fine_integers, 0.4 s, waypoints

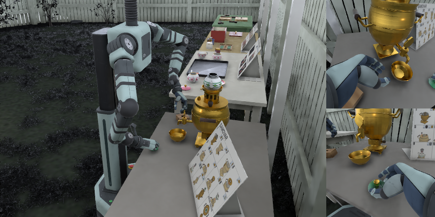R 209 -161 712, 0 75 -67, 100 0 0, 24, tips 13 14 104, 13 65 105, 5 37 62, -8 34 56. L 293 100 821, -18 -73 -66, -96 0 26, 23, tips 12 -21 104, 17 -57 106, 3 -57 105, -10 -58 102. Base. Camera 627 -1477 1611, -24 87 -44, 96 26 0
20850,-16094,71207,-17246,-17204,-7677,2380,1289,1419,10441,1272,6460,10526,531,3658,6229,-840,3376,5567,29342,9993,82149,17506,-15530,5008,2342,1247,-2119,10445,1746,-5739,10569,325,-5703,10505,-1032,-5779,10233,0,0,0

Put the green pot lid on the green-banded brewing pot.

20798,-15901,71007,-17255,-17202,-7667,2024,1289,1819,10441,1272,6160,10526,505,3642,6208,-842,3404,5574,29349,10026,82151,17518,-15625,5112,2306,1269,-2169,10398,1761,-5769,10530,340,-5653,10577,-1030,-5784,10230,10,-12,-1
